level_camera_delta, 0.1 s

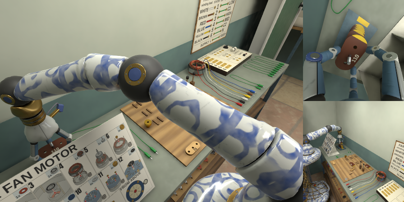R -334 514 339, 0 100 0, 69 0 -72, 69, tips 0 -44 146, 36 21 147, -36 21 147. Base. Camera 632, 0 65 76, 100 0 0

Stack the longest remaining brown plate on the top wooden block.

R500519500500500500485t500507499i498495499m502495499 B500500500
